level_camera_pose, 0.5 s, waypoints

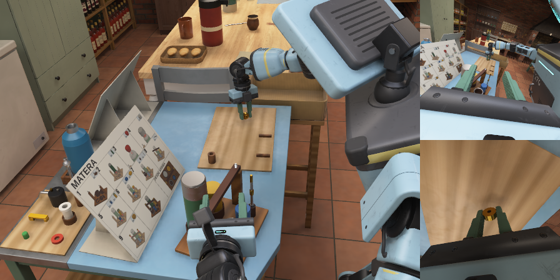R 83 868 1422, 6 99 -13, 93 -1 37, 26. L -14 525 553, 5 7 100, 100 -5 -5, 57. Base. Camera 909, -4 57 82, 100 8 0
R521717605506599487593499537026 L497631388505507600600495495057 B500500500

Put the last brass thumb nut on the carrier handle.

R517703590495600507576499566016
